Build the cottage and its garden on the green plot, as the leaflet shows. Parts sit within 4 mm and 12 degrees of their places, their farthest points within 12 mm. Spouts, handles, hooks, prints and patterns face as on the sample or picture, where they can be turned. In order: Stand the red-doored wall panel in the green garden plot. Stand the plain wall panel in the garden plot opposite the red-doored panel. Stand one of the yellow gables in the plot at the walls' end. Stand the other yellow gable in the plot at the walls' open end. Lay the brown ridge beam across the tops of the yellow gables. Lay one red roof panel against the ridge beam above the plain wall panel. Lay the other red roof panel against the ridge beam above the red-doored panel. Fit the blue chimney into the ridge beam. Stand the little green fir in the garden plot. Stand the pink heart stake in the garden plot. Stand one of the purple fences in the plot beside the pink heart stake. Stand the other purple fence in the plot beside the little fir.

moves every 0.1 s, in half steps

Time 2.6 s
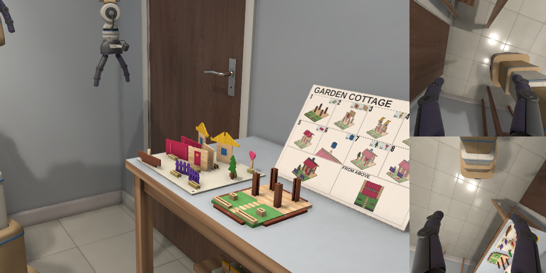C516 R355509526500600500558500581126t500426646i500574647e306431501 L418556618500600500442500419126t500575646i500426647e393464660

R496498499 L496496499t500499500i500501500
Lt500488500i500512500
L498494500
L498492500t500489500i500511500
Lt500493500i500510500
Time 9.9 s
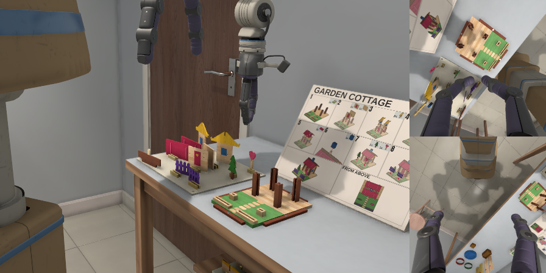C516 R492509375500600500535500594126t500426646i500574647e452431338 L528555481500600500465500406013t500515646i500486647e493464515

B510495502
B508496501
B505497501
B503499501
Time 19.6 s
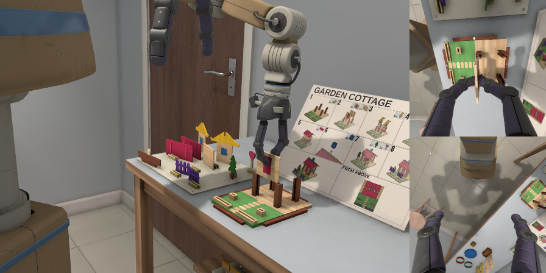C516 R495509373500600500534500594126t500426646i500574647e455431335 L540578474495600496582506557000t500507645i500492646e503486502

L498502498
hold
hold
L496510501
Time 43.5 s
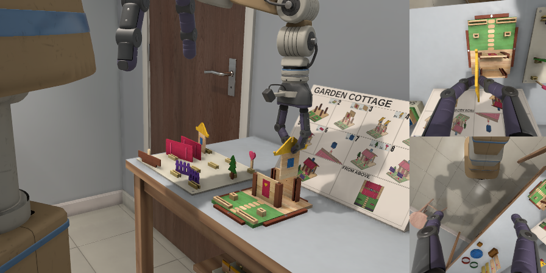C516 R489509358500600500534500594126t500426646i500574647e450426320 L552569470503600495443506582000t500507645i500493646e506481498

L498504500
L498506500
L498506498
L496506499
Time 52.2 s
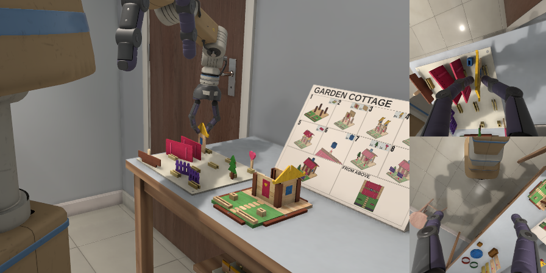C516 R489509358500600500534500594126t500426646i500574647e450426320 L501587568489599495592512537013t500515646i500485647e480491523

hold
hold
Lt500495500i500506500
hold
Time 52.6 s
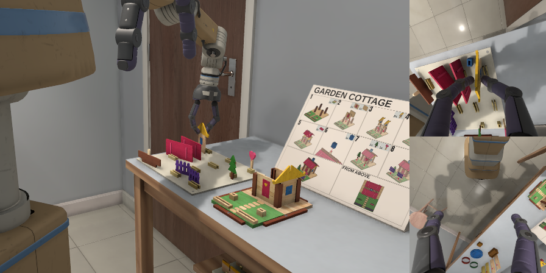C516 R489509358500600500534500594126t500426646i500574647e450426320 L501587568489599495592512537009t500513646i500487647e480491523

Lt500495500i500506499
Lt500495500i500506499
Lt500495500i500506500
Lt500496498i500507497
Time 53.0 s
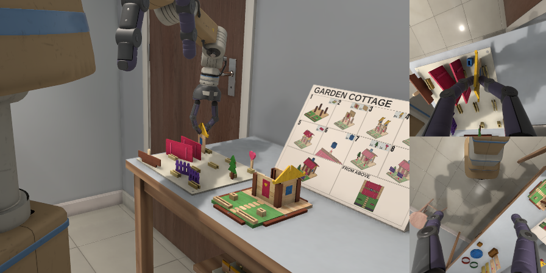C516 R489509358500600500534500594126t500426646i500574647e450426320 L501587568489599495592512537001t500509647i500491647e480491523

Lt500486492i500522487
Lt500477485i500535475
Lt500474483i500537473
L497492495t500474484
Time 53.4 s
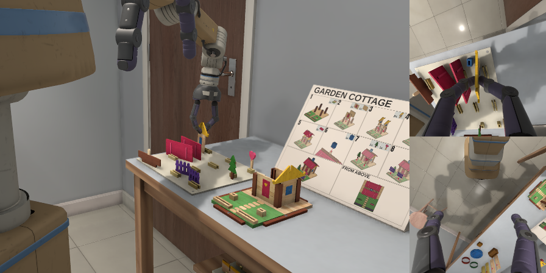C516 R489509358500600500534500594126t500426646i500574647e450426320 L501587568489599495592512537000t500507645i500493646e480491523

L503482485
L507474476
L509474467502492500500
L512476460502482500500
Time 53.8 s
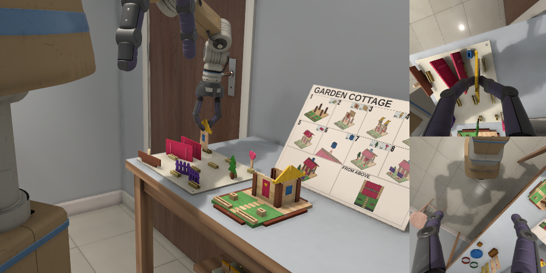C516 R489509358500600500534500594126t500426646i500574647e450426320 L503583564489599496591511539000t500507645i500493646e480485525

L513478458500472500500
L513480458500466500500
L516480453500464500500
L517480449500464500500
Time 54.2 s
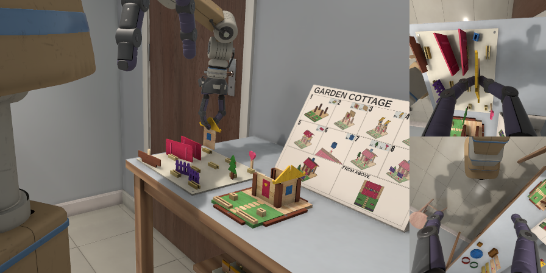C516 R489509358500600500534500594126t500426646i500574647e450426320 L508579554491599494578511562000t500507645i500493646e477479527

L522480444500462500500
L524480441500462500500
L524480441502462500500
L525480439502462500500
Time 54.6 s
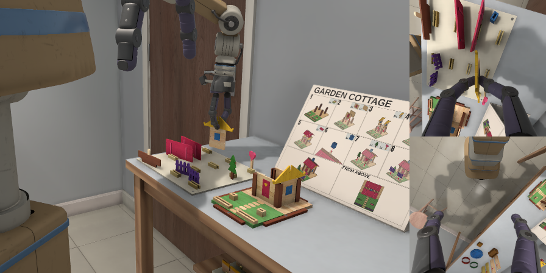C516 R489509358500600500534500594126t500426646i500574647e450426320 L513576543493600493560510579000t500507645i500493646e475476529

L525480437500462500500
L527480437500462500500
L527480438500462498500
L525480439500462498500
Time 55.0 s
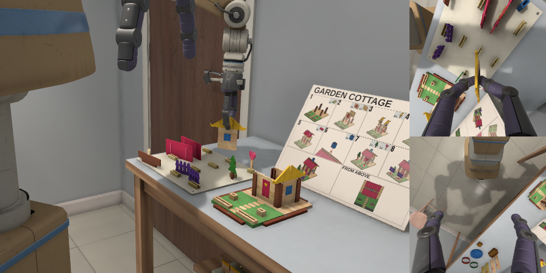C516 R489509358500600500534500594126t500426646i500574647e450426320 L519572530496600492535509593000t500507645i500493646e475475529

L526480441500462500500
L525480439500462500500
L525480437502462500500
L525478439502460500500
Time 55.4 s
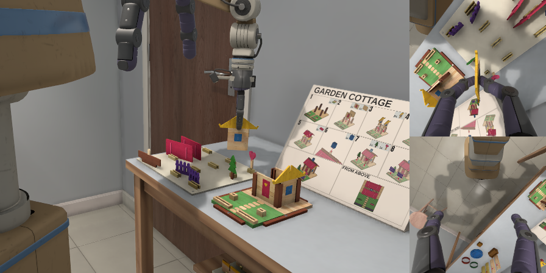C516 R489509358500600500534500594126t500426646i500574647e450426320 L525569517498600493507508599000t500507645i500493646e478475527

L525480439500462500500
L525480439500462500500
L524482443500464500500
L523484446500464500500
